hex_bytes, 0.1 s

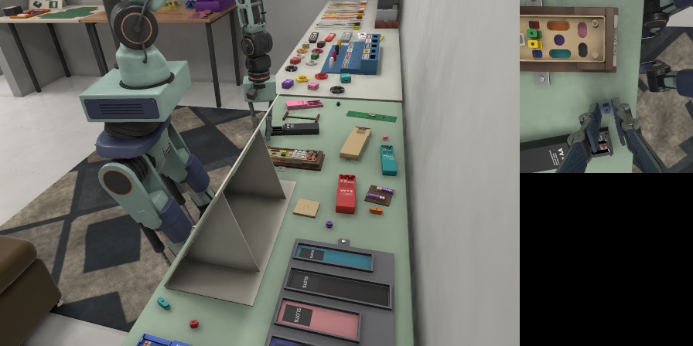R -25 559 1050, 0 100 0, -100 0 1, 20. Base. Camera 588, -3 56 83, 100 6 0

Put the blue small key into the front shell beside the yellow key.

80080080080A7F77FFDAD800800800
